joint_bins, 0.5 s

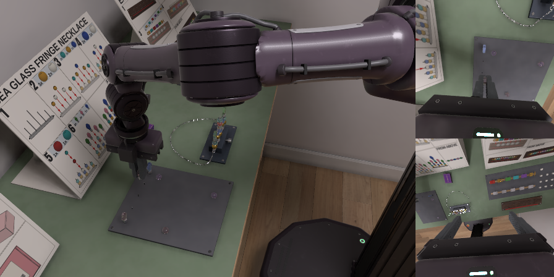R joints 135 22 -129 85 -75 43 144, 539 -165 361, 0 0 -100, 0 -100 0, 110. L joints 96 37 -123 79 -62 10 48, 549 268 76, 0 0 -100, -100 -9 0, 6. Torso joints 778. Camera 206 757 724, 25 -68 -68, -94 -35 1

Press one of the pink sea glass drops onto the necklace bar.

129 127 128 127 127 129 127 255 138 119 149 182 108 113 185 0 126
